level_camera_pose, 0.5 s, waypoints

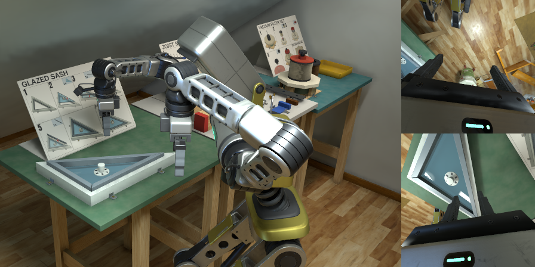R -274 745 1482, 0 100 0, -24 0 97, 42. L -21 587 1031, 0 100 0, 8 0 -100, 110. Base. Camera 906, 2 45 89, 100 -6 0
R431686621500600500476500597042 L495647508500600500508500400110 B500500500

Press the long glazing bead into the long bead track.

R432681620500600500476500597042
